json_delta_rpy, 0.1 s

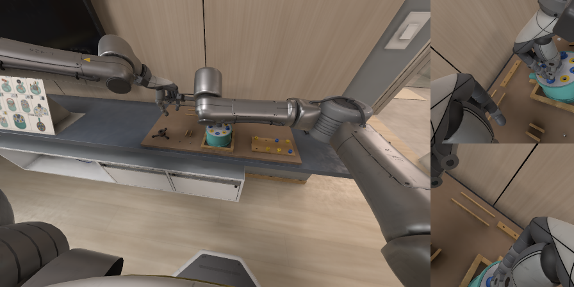R 617 110 110, 1 1 -100, 100 0 1, 0, tips 18 44 134, 18 57 135, 7 47 73, -11 44 65. L 595 260 169, 0 0 -100, -85 52 0, 19, tips 14 -26 134, 16 -75 135, 7 -47 80, -11 -43 72. Base. Head 9 45. Camera 131 14 481, 70 11 -71, 15 -99 0

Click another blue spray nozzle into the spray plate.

{"right": {"position": {"x": 0.1, "y": 0.0, "z": -2.1}, "ring": {"ring_x": 0.0, "ring_y": 0.0, "ring_z": -0.9}}}
